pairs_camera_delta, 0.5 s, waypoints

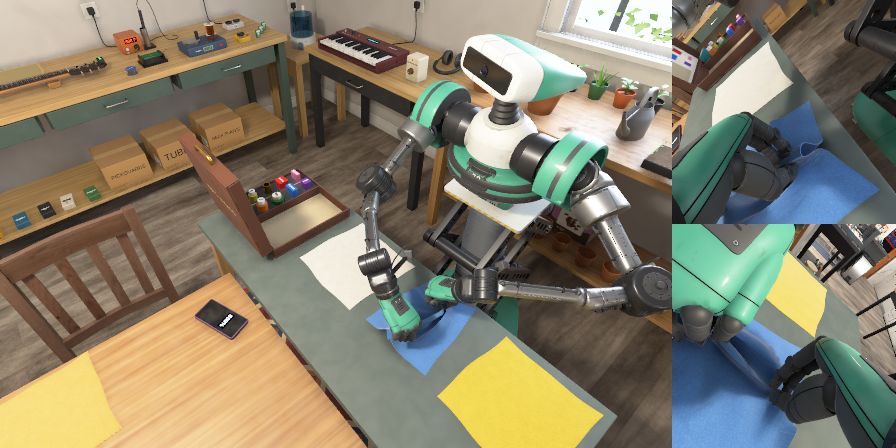R 172 279 1031, 3 73 68, 62 52 -58, 0, tips 18 38 124, 25 50 125, 6 45 124, -10 43 56, -22 42 51. L 282 218 1091, 4 73 68, 62 52 -59, 0, tips 19 -41 122, 23 -55 124, 6 -45 125, -10 -43 56, -22 -42 51. Base. Camera 1717, -4 -73 -68

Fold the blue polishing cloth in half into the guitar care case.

R: position x=+0 y=-15 z=-12 thumb thumb_x=+0 thumb_y=+26 thumb_z=-11 index index_x=-5 index_y=-13 index_z=-6 middle middle_x=-2 middle_y=-11 middle_z=-7 ring ring_x=+0 ring_y=+0 ring_z=+0 little little_x=+1 little_y=-1 little_z=+1 | L: position x=-1 y=-14 z=-13 thumb thumb_x=+0 thumb_y=-19 thumb_z=-9 index index_x=-2 index_y=+9 index_z=-4 middle middle_x=-1 middle_y=+12 middle_z=-7 ring ring_x=+0 ring_y=+0 ring_z=+0 little little_x=+0 little_y=+0 little_z=+0 | base forward=+0 left=+0 turn_left=+0.0
